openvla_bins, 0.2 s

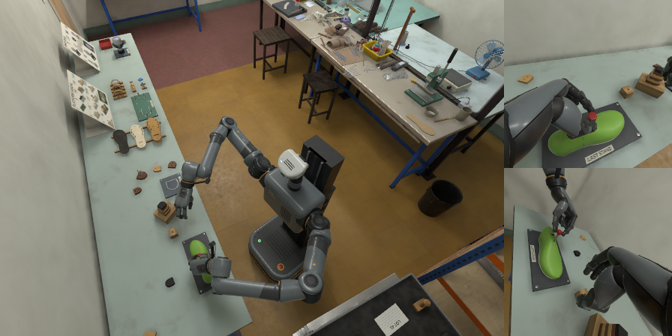R -318 214 1324, -7 71 70, -33 65 -69, 42, tips 16 18 124, 26 76 125, 6 76 125, -13 40 67. L -241 407 1236, -10 -2 99, 92 -39 9, 5, tips 16 -30 124, 25 -59 125, 6 -44 68, -13 -41 61. Base. Camera 2168, 0 -59 -81

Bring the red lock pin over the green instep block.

128 128 128 128 128 128 111 128 128 128 128 128 128 128 128 128 128 128 128 129 128 129 128 128 128 0 128 128 128 128 128 128 128 128 128 128 128 128 128 128 128
